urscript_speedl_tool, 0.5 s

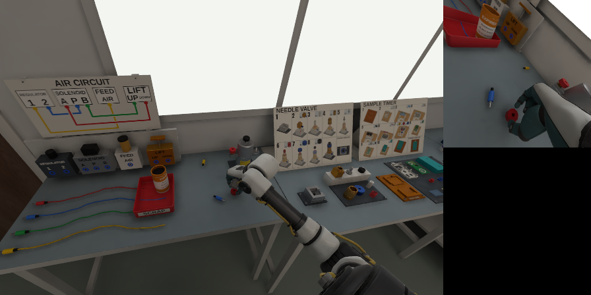R 69 591 482, 0 100 0, -60 0 80, 16, tips 15 25 123, 16 68 125, 6 44 73, -10 40 65, -21 39 59. Base. Head -33 35. Camera 624, 2 62 79, 100 -3 0

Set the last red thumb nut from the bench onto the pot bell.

speedl(in_tool([0.001, 0.001, 0.019, 0.00, 0.00, 0.00]), a=5)
rq_move(202)
set_thumb([-0.002, -0.016, 0.004])
set_index([-0.003, 0.016, 0.004])
set_middle([0.000, 0.000, 0.004])
set_ring([0.000, 0.000, 0.005])
set_little([0.000, 0.001, 0.004])
set_base([0.000, 0.000, 0.000])
set_head([0.00, 0.00])
